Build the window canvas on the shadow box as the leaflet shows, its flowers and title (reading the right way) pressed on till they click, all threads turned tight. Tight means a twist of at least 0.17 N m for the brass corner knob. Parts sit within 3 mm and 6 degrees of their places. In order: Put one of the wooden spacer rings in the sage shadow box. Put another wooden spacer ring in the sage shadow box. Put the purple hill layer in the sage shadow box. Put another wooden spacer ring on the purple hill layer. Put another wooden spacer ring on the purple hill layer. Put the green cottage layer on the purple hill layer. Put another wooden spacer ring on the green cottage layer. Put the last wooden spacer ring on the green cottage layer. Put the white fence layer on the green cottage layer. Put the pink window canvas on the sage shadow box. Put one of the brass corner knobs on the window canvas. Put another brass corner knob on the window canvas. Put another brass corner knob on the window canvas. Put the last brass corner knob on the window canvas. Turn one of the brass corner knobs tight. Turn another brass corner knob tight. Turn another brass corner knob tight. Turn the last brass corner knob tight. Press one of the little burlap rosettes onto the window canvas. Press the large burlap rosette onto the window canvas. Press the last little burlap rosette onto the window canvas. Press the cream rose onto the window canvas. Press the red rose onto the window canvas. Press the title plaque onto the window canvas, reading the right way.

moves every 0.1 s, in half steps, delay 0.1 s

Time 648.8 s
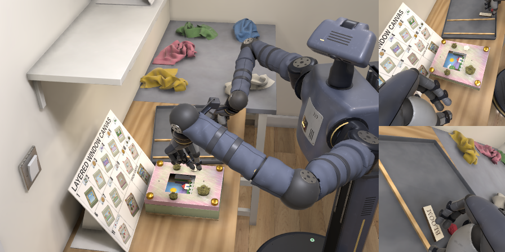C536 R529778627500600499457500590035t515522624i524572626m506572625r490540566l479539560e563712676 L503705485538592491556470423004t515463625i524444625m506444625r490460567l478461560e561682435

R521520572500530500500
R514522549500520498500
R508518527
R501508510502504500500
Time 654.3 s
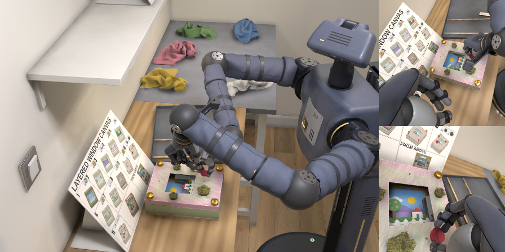C536 R510762542500600500430500572021t515528624i524564625m506564626r490543556l478542551e521688599 L503705485538592491556470423004t515463625i524444625m506444625r490460567l478461560e561682435

R500506500i500498500m500496499l501499501
R500518500
R498526498
R498528498500500502500
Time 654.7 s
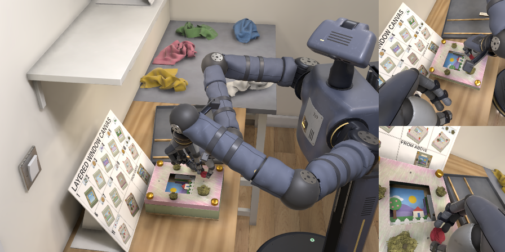C536 R510765542501600500430500572021t515529624i524564625m506565626r490543557l478541552e520689599 L503705485538592491556470423004t515463625i524444625m506444625r490460567l478461560e561682435

R498524498
R500518500
R500510500
R500506500
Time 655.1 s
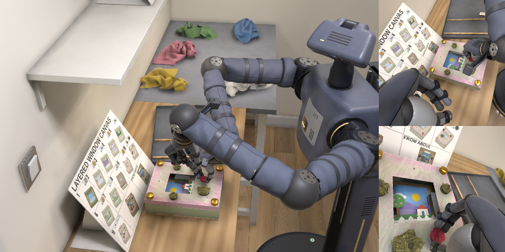C536 R510769542500600500430500572021t515529624i524564625m506565626r490543557l479541552e520693598 L503706485538592491556470423004t515463625i524444625m506444625r490460567l478461560e561682435

R500506500
R500506500
hold
hold
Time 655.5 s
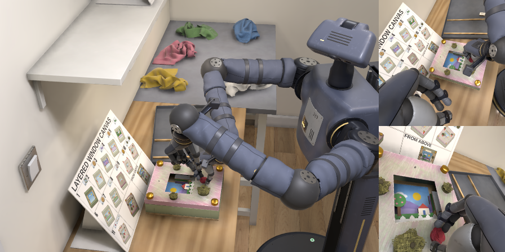C536 R510770542500600500430500572021t515529624i524564625m506565626r490543557l479541552e520694597 L503706485538592491556470423004t515463625i524444625m506444625r490460567l478461560e561682435

hold
Rt500503500i500499500m500498499
Rt499500500i500499500m500499500
Rt500499500i500502500m500502500
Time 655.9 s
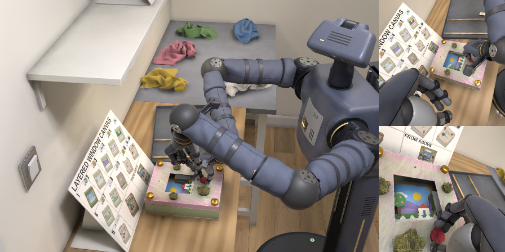C536 R510770542500600500430500572022t515528624i524564625m506565626r490543557l479541552e520694597 L503705485538592491556470423004t515463625i524444625m506444625r490460567l478461560e561682435

Rt500498500i500503500m500503500
Rt500497500i500505500m500504500
Rt500495500i500505500m500506500r500500502l500500502
Rt500497500m500504499r500498504
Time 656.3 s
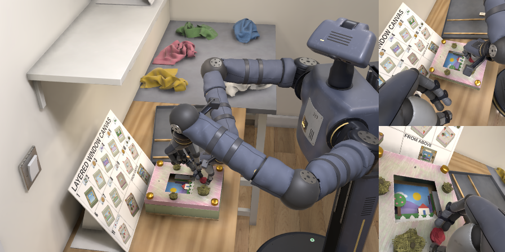C536 R510770542500600500430500572028t515525624i524568625m506569626r490543557l479541552e520694597 L503705485538592491556470423004t515463625i524444625m506444625r490460567l478461560e561682435

Rt500498500r500500504l500498505
Rr500498505
Rr500499505l500500503
R502496500l501500502
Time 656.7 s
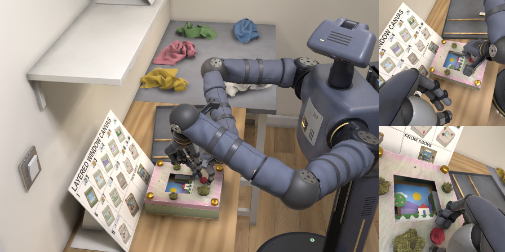C536 R510770542500600500430500572034t515523624i524571625m506572625r490541563l478539557e520694597 L503706485538592491556470423004t515463625i524444625m506444625r490460567l478461560e561682435

R502488500
R500482500r500500501
R500480500l500500501
R504484496
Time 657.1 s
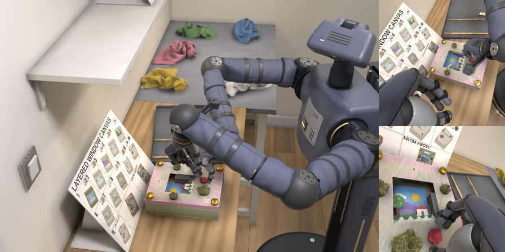C536 R510768542500600500430500572034t515523624i524571625m506572625r490540566l479539559e520693598 L503705485538592491556470423004t515463625i524444625m506444625r490460567l478461560e561682435

R513492489
R517498483
R520500479e504494474
R515502483e504496478
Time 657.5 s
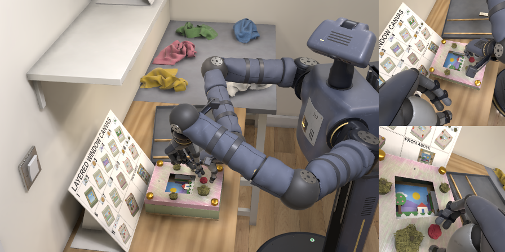C536 R512766539500600500430500572034t515523624i524571625m506572625r490540566l478539559e520692596 L503706485538592491556470423004t515463625i524444625m506444625r490460567l478461560e561682435

R509506493
R504512500
R500514502
R500516500
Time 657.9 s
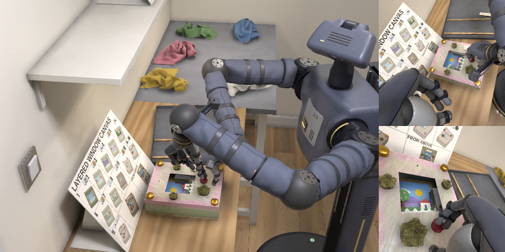C536 R514767538499600500430500572033t515523624i524570625m506571625r490540566l478539559e521692593 L503705485538592491556470423004t515463625i524444625m506444625r490460567l478461560e561683435

R500520500i500501501
R502526500i500502501m501501501
R500528500
R502530500i500503501m501501502
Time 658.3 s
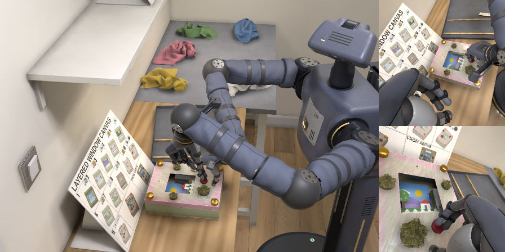C536 R514768538497600501431498572032t515523624i524569625m506570624r490540566l478539559e521692592 L503705485537592491556470423004t515463625i524444625m506444625r490460567l478461560e561682435

hold
R502530500i500504502m500502502
Ri500505502
Rm501503503
R502522500i501506502
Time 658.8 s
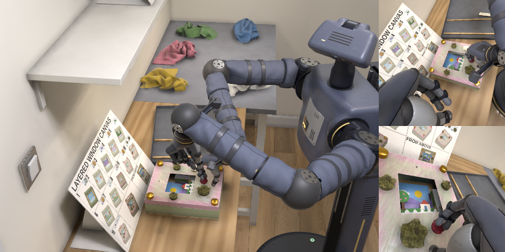C536 R514768538496600501431497572032t515523624i523569625m506570624r490540566l478539559e521693592 L503705485537592491556470423004t515463625i524444625m506444625r490460567l478461560e561683435

R502508500m501503503
R500492500
R498478502i500505501m500502502
R498466502i500499500m500501500
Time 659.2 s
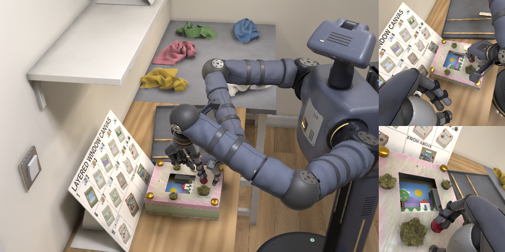C536 R514767538499600501430499572036t515523624i524574626m507573627r490540566l478539559e521692592 L503706485538592491556470423004t515463625i524444625m506444625r490460567l478461560e561683435

R502460500i500497499m499499498
R502468500
Ri500498499m500499499
hold
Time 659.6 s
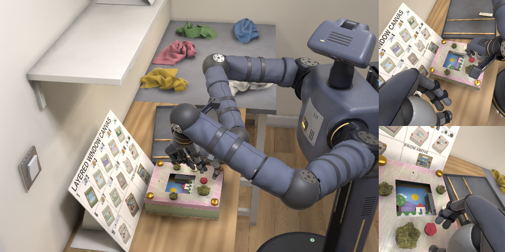C536 R514760538499600500430500572034t515522624i524572626m506572625r490540566l478539559e521688594 L503705485537592491556470423004t515463625i524444625m506444625r490460567l478461560e561682436

hold
hold
hold
hold
